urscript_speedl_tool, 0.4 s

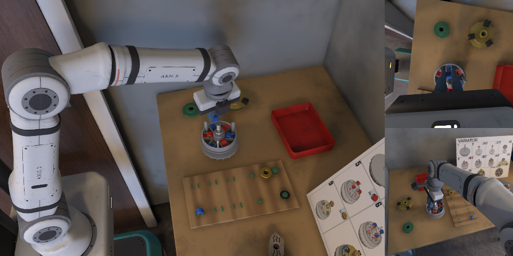R -3 711 615, -9 98 20, 91 0 40, 13. Camera 829, -7 78 63, 100 9 0

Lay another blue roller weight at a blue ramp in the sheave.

speedl(in_tool([-0.005, -0.001, 0.025, 0.00, 0.00, 0.00]), a=5)
rq_move(255)
